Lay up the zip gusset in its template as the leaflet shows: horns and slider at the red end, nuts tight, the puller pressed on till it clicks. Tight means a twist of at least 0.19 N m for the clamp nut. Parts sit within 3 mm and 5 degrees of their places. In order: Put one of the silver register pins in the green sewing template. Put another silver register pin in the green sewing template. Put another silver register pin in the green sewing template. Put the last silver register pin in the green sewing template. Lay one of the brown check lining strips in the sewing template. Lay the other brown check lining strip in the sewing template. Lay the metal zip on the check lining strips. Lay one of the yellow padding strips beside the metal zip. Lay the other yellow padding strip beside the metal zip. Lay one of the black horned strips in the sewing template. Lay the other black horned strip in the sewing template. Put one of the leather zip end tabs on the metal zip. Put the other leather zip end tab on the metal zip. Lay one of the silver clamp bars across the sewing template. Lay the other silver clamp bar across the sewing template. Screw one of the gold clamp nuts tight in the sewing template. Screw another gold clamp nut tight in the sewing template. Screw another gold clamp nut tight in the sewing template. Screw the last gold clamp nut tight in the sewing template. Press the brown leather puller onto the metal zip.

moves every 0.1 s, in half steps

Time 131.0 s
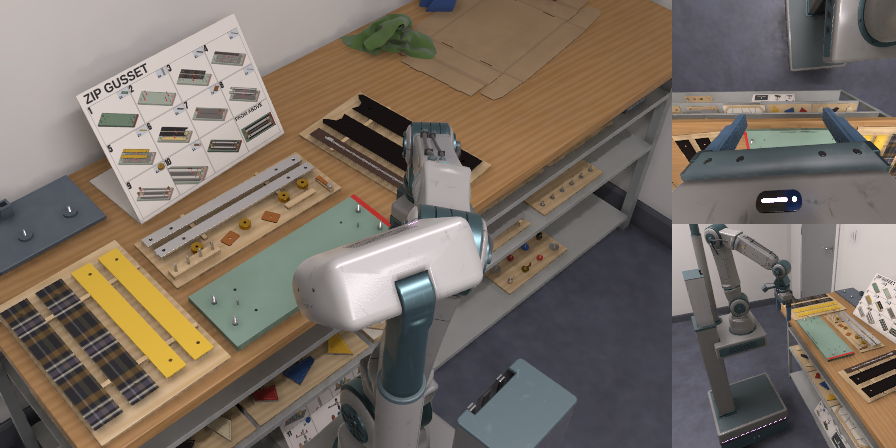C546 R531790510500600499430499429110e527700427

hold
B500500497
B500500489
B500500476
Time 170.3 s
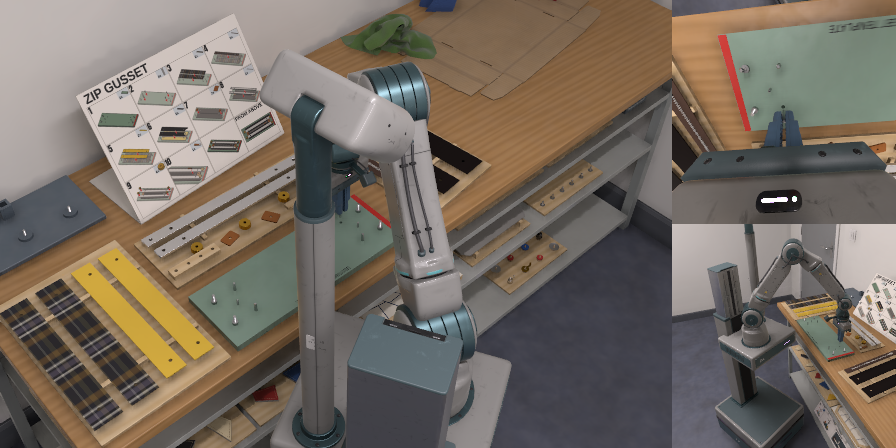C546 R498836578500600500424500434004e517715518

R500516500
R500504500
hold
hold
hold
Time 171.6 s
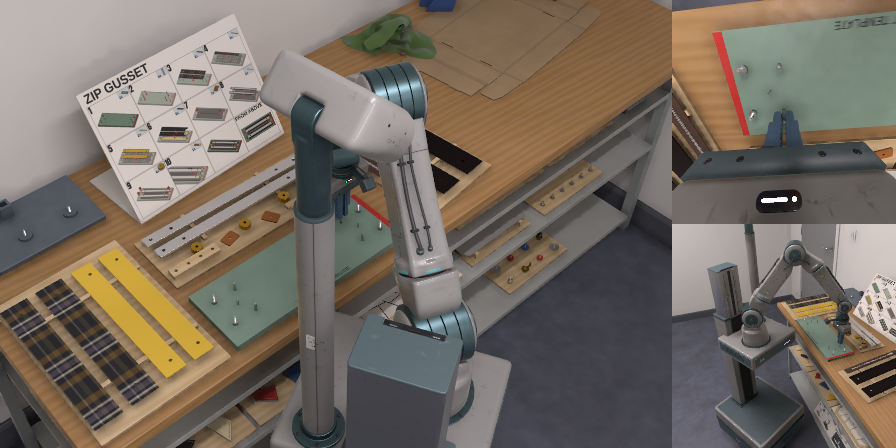C546 R498840578500600500424500435004e517716520

R500510500
R500510500
R500510500
R500510500
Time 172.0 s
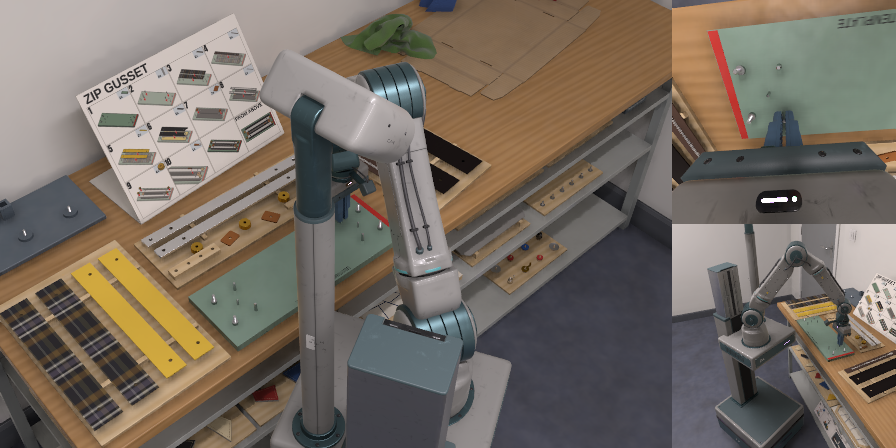C546 R498842578500600500424500435004e516717521

R500510500
R500510500
R500508500
hold
R500504500
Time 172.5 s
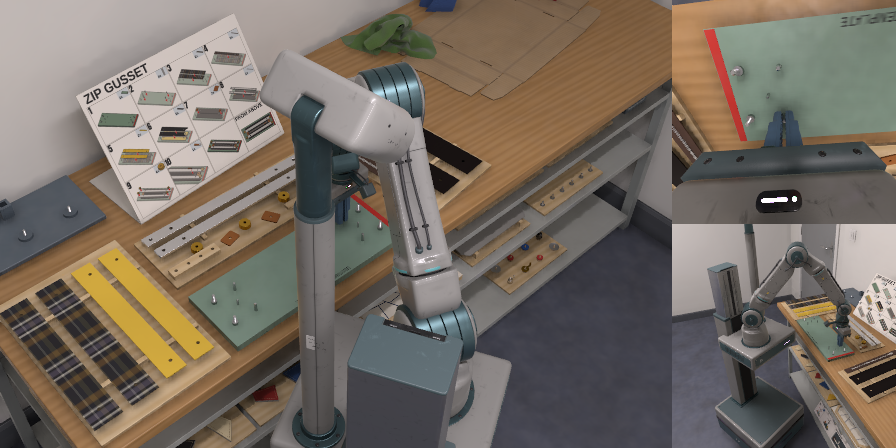C546 R498844578500600500424500435004e516718522

hold
hold
R500500500
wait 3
R500500500500500500515
R500500500500500500508
hold
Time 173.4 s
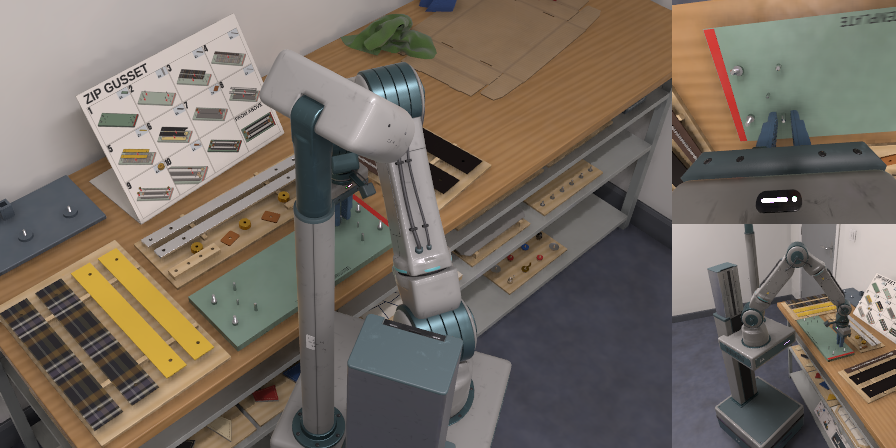C546 R498844578500600500424500435019e516718522

hold
hold
hold
R500486500
R499470498500500500540
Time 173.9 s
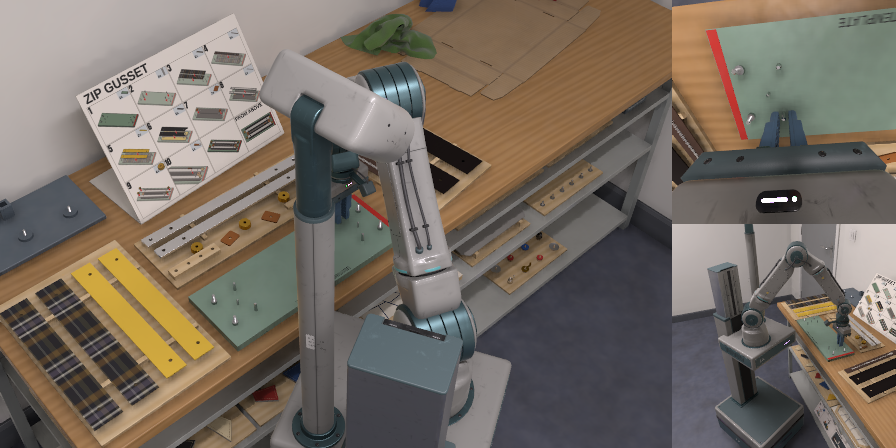C546 R498843578500600500424500435012e516717522

R488462489500500500540
R472464479500500500539
R447480458
R424494440
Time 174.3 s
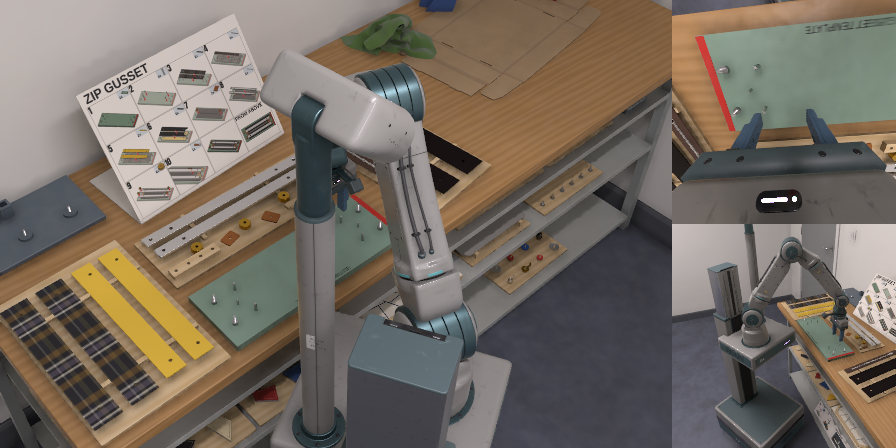C546 R490836571500600500424500435063e515713515

R410500430
R406500425
R406500425
R406500425
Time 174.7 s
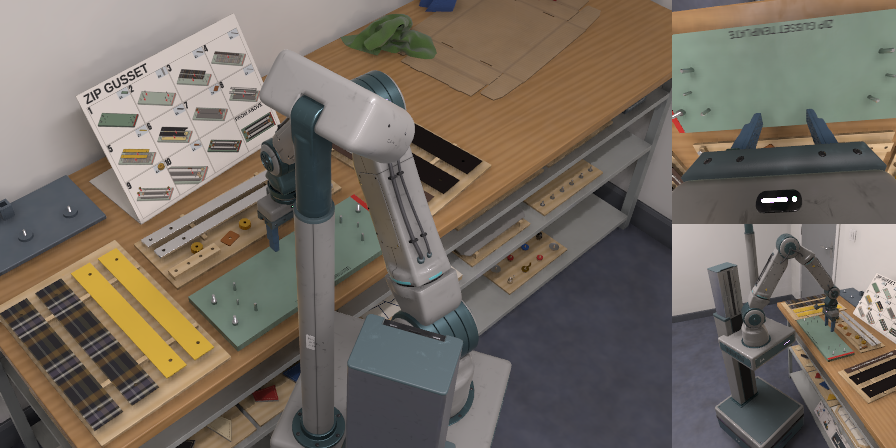C546 R470836554501600500424501435063e507712507

R406500425
R406498425
R406498425500500502500
R406500425
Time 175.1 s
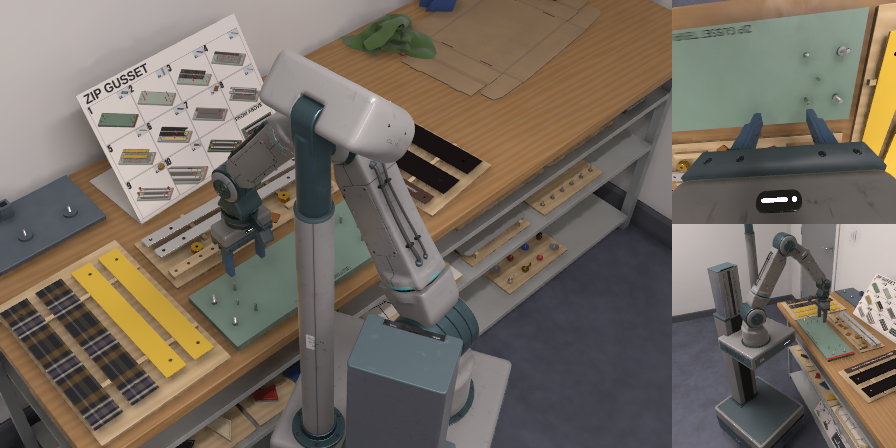C546 R449836538500600500424500435063e498712501

R406500423e453510467
R406500425e451514467
R406500425e452518469
R407500425e452520469
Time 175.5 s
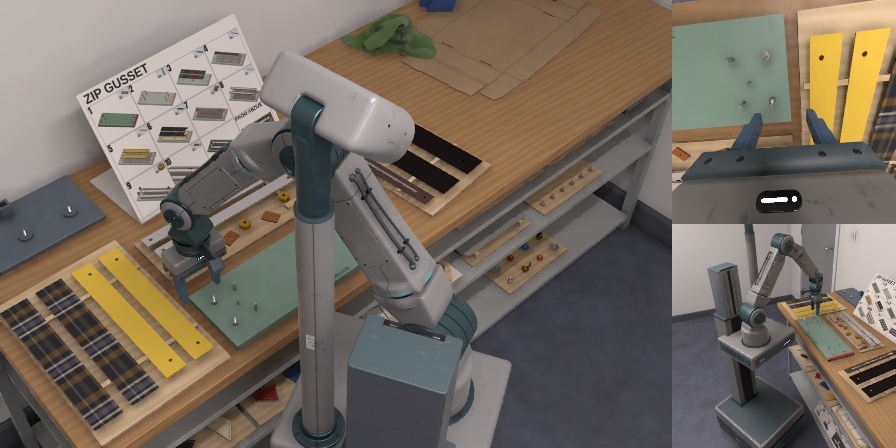C546 R429836521501600500424501435063e487715493

R406500425
R406500425
R406500425
R407498425
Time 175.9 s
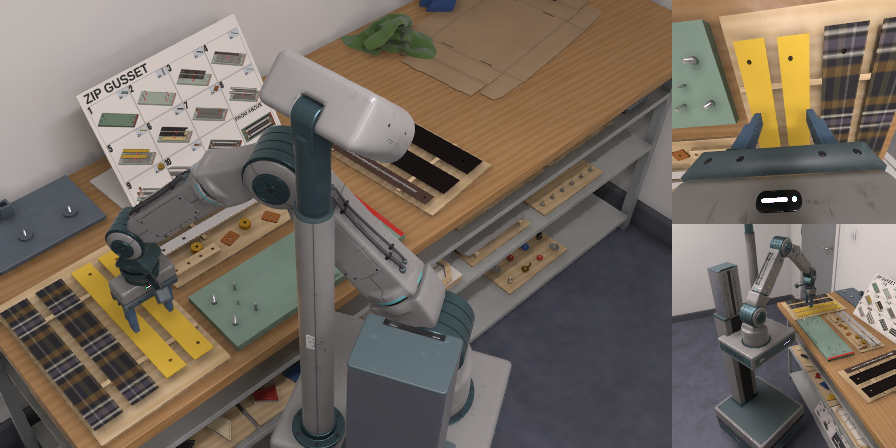C546 R411836506501600500424501435063e476721487

R411498426
R418500434
R438504451
R460506469
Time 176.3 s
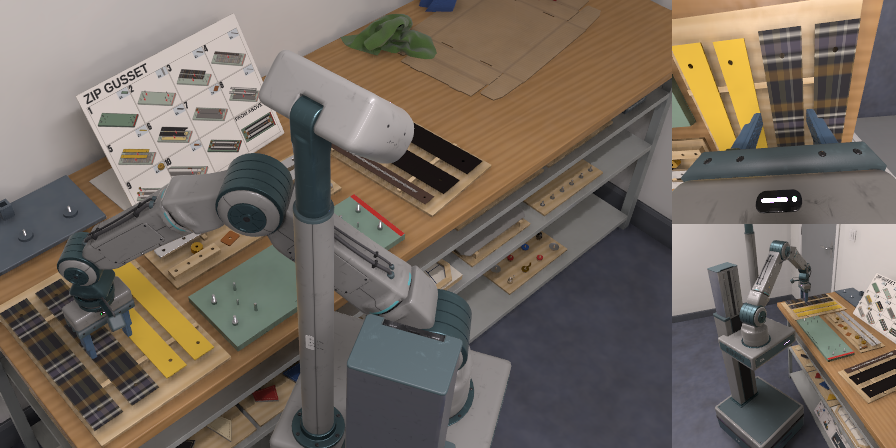C546 R393837492501600500424501435063e466729481

R483502485
hold
R500500500
hold
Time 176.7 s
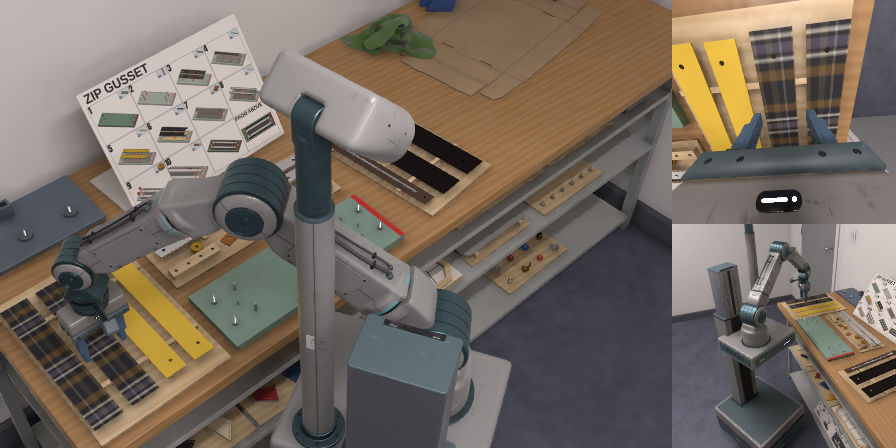C546 R391837490500600500424501435063e465730480

hold
hold
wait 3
R508508502500498500500
R513518505
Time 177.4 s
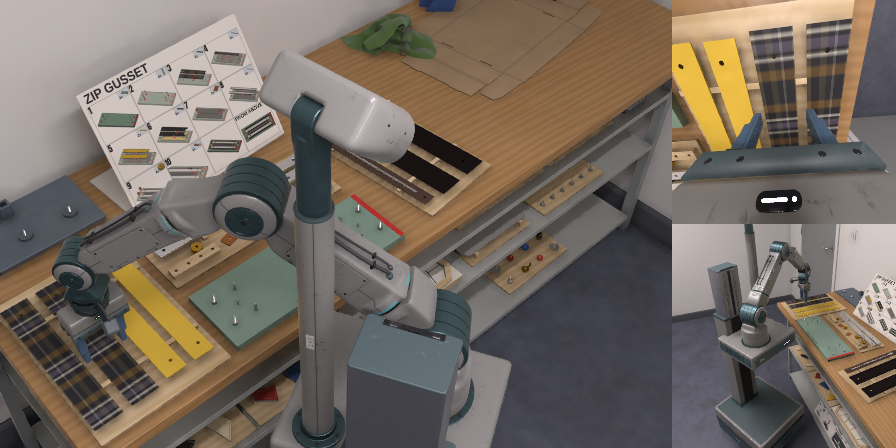C546 R391837490500600500425500434063e465730480

R509530504
R504540501
R500536500
R502524500
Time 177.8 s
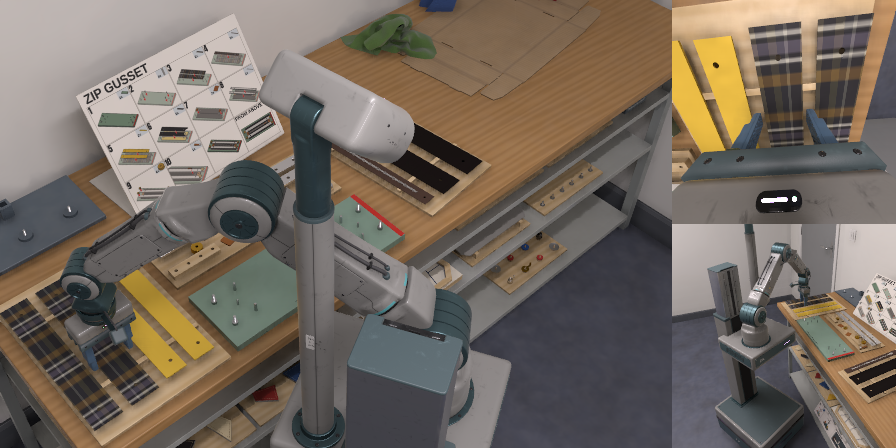C546 R393845491501600500425501434063e463733481

R502510500500498502500
R500502500
R500500500500500500500
R500500498500500500489
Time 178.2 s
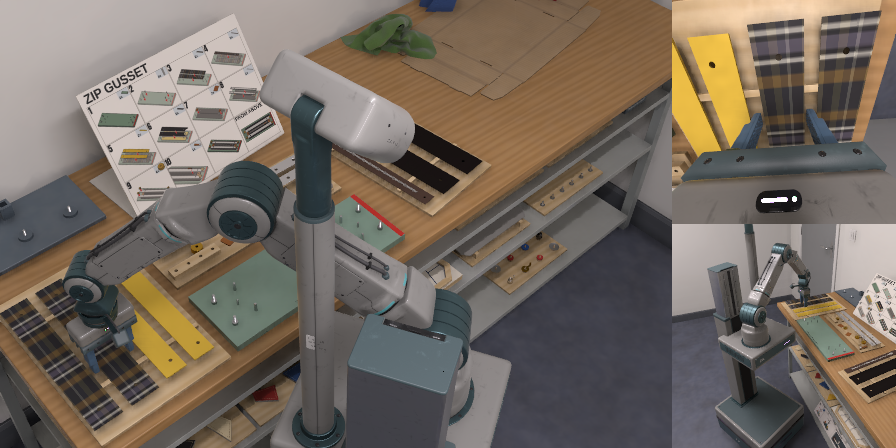C546 R393847491500600500425500433063e463733481

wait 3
R500498500500500500494
hold
hold
R500500500
hold
hold
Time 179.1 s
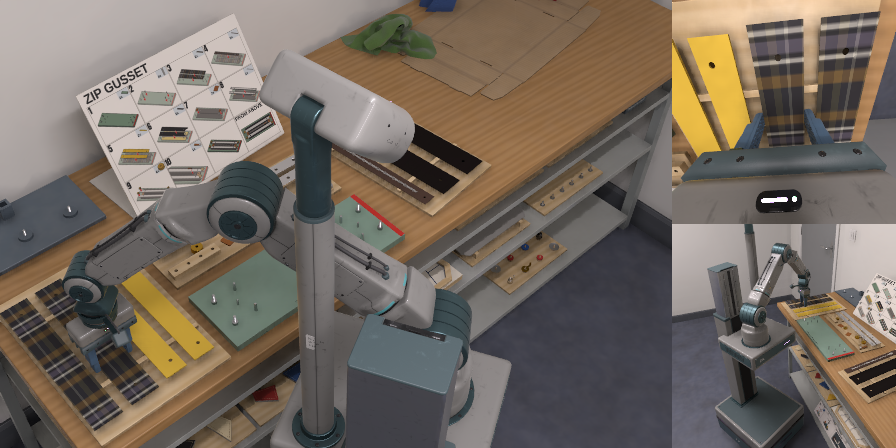C546 R393846491500600500426500433057e463733481

R500484500
R502468500
R508450502500502500500
R515444506500508500500
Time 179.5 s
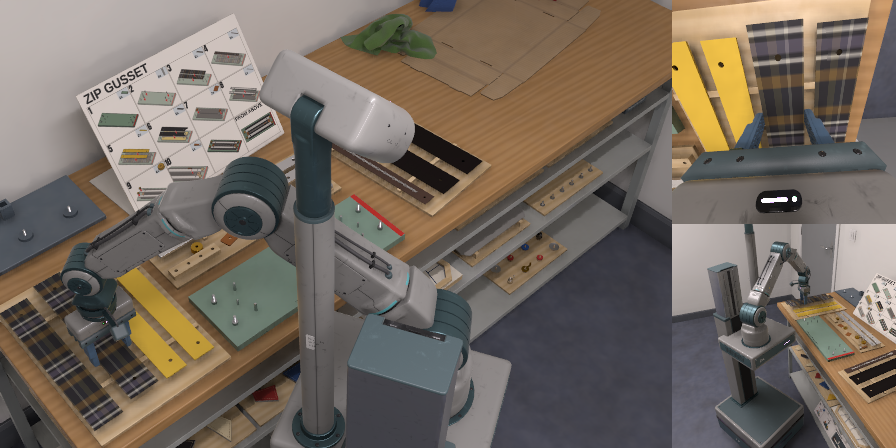C546 R393842491500600500425500433057e465730481

R537458518500518500500
R560480532500528500500
R582494543498542500500
R597500549498554500500
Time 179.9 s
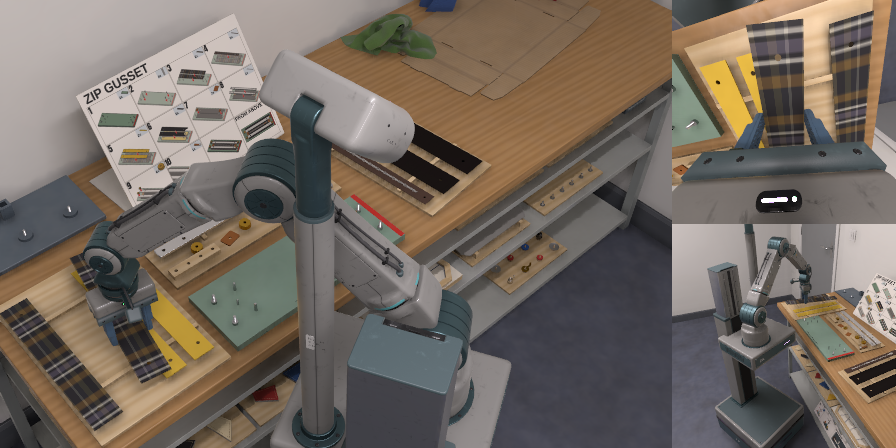C546 R405834497500600500413500451057e474721482

R603500551500560500500e549462496
R603500551500562498500
R603500551500562498500
R604500553498562500500
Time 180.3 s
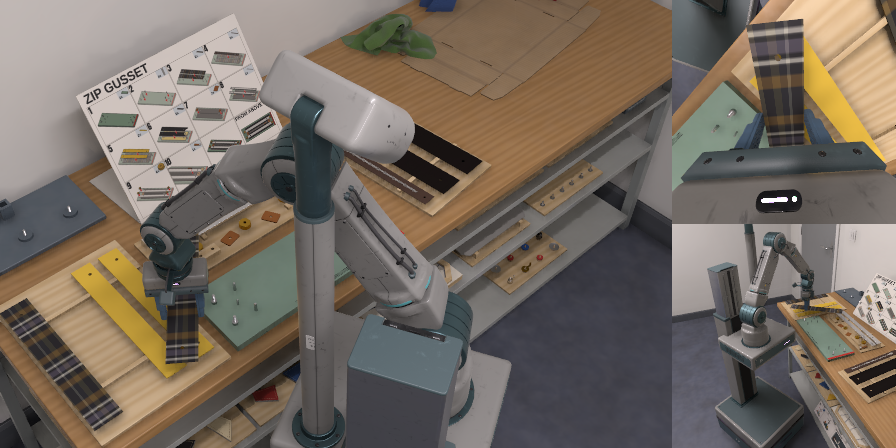C546 R425834507500600500400500490057e485714482

R603500551498564500500
R603500551500564500500
R603500551500562500500
R603500551500560500500
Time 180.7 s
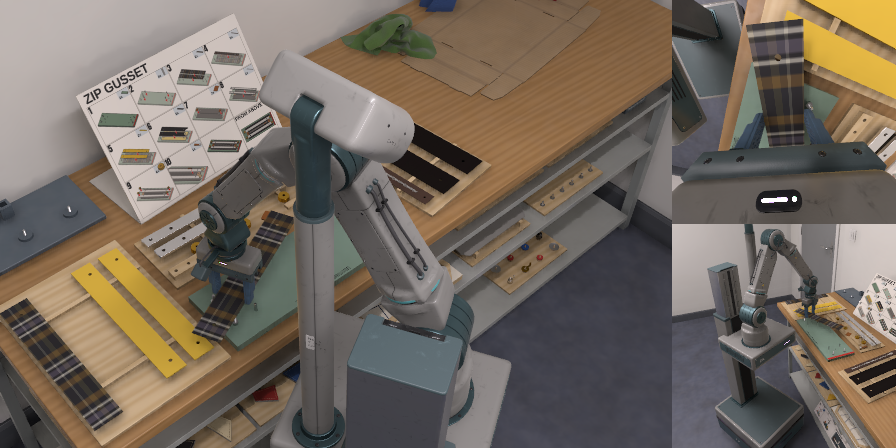C546 R450834520499600500410500543057e495708484

R599502550500556498500
R592502546500548498500
R569510536500534500500
R546518522500522500500
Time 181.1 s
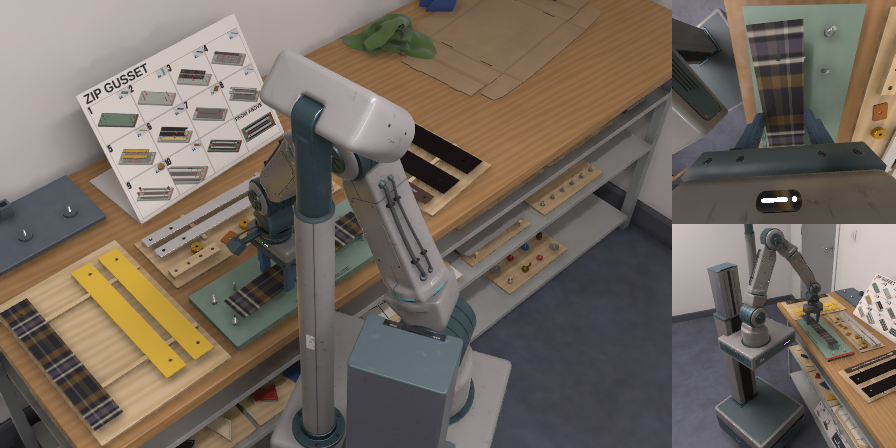C546 R469835530499600500431500572057e502706487

R522524512500510498500
R507522504
R500514500
hold
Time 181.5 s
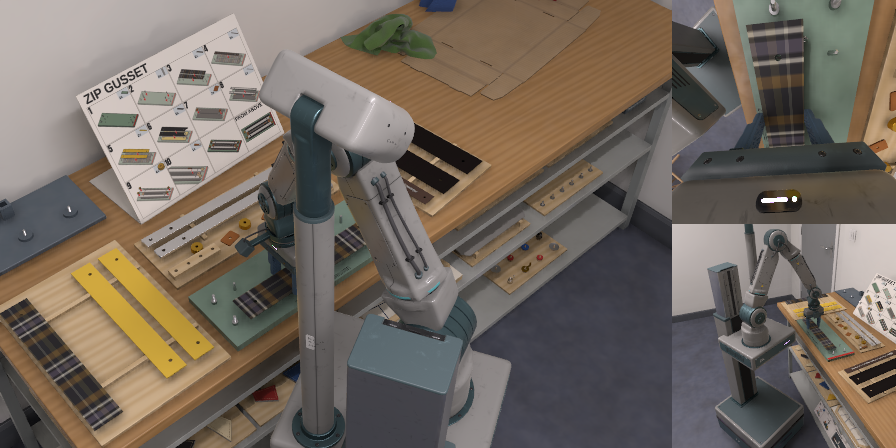C546 R472840532500600500434500575057e499708489

hold
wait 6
R500502500
R500504500
R500506500
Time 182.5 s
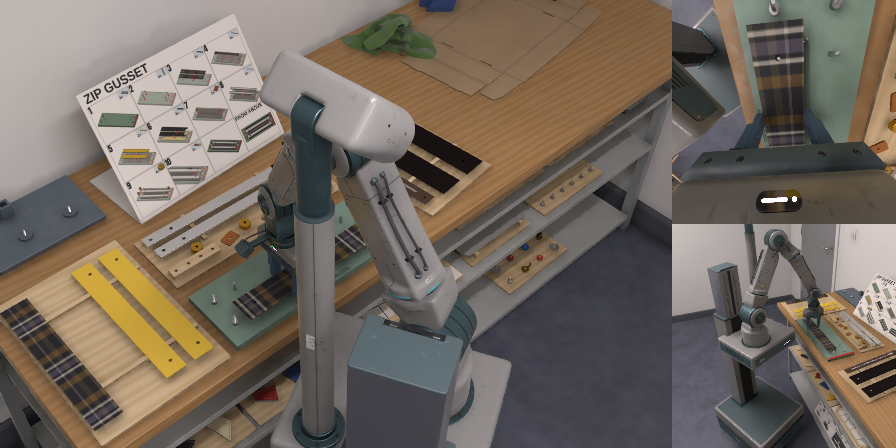C546 R472840532500600500434500575057e499708490

R500508500
R500510500
R500510500
R500508500
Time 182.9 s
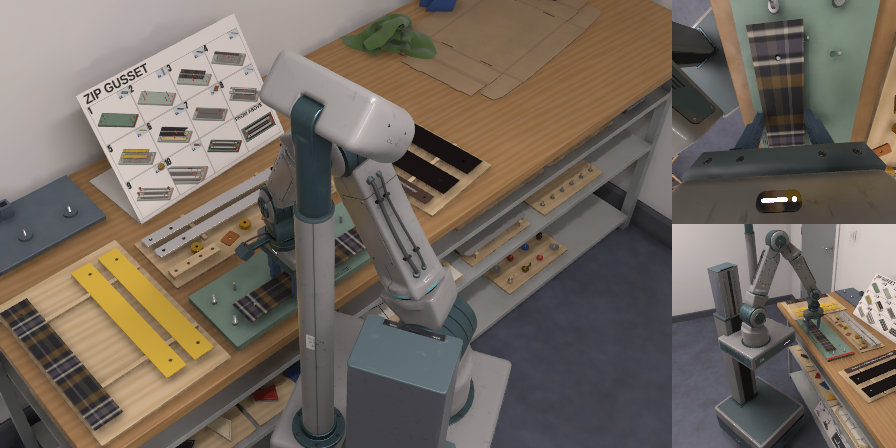C546 R472842532500600500434500575057e498709491

R502510500
R502510500
R500510500
R500510500
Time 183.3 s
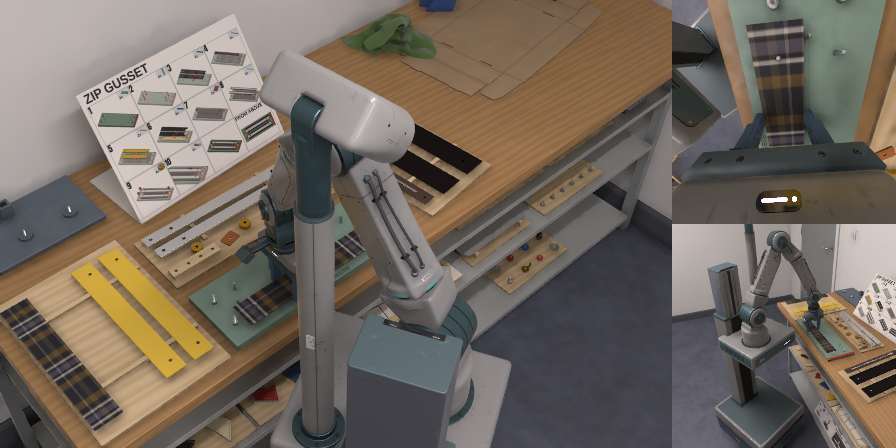C546 R472844532500600500434500575057e496710492

R500510500
R500506500
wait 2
R500500500500500500500
hold
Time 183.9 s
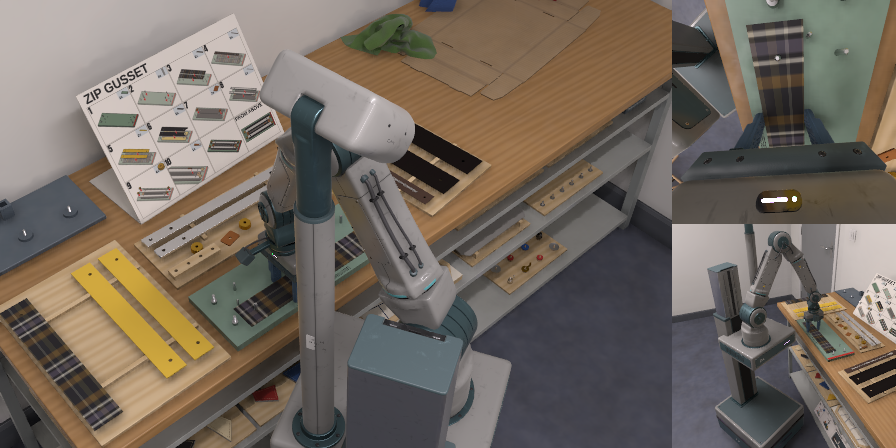C546 R472845532501600500434501575057e495711493

hold
hold
R500500500500500500514
R500500500500500500504
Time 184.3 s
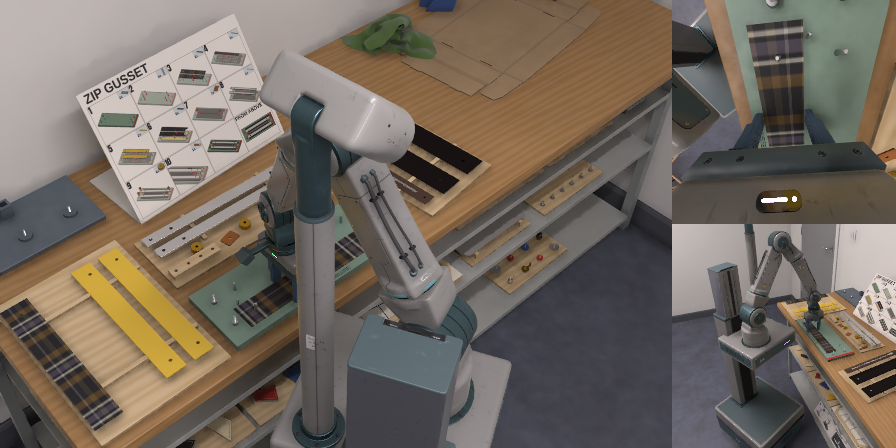C546 R472845532501600500434501575059e495711493

hold
hold
hold
hold
R500486500
